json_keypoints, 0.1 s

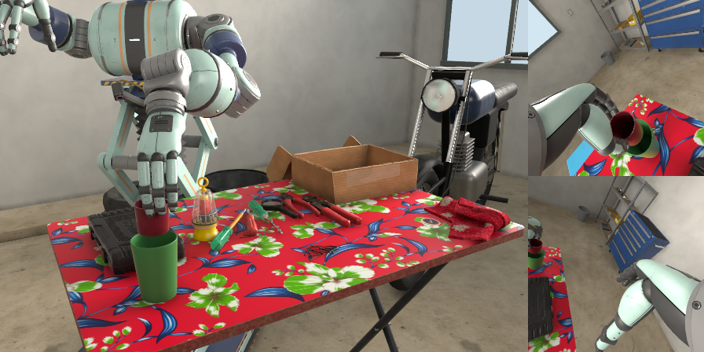R 576 40 1134, 0 0 -100, 100 0 0, 96, tips 15 -12 123, 21 106 124, 4 106 125, -13 107 122. L 754 384 903, 0 -2 -100, -94 -35 0, 43, tips 15 -17 125, 21 -78 126, 4 -73 125, -12 -70 122. Camera 1376 737 1146, -92 -26 -28, -27 96 -2
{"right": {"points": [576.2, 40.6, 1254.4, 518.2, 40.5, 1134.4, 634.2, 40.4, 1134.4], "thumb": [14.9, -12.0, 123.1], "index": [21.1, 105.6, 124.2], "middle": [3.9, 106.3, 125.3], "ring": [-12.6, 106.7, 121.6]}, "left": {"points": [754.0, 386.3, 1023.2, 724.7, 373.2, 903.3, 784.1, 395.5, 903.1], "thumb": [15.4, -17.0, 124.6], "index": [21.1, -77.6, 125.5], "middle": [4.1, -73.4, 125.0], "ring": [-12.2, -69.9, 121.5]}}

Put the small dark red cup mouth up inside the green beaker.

{"left": {"points": [753.0, 385.3, 1007.1, 730.2, 374.6, 887.2, 776.5, 392.0, 887.0], "thumb": [15.4, -21.5, 123.6], "index": [20.5, -70.6, 124.5], "middle": [4.1, -73.9, 124.5], "ring": [-12.2, -69.8, 121.6]}}
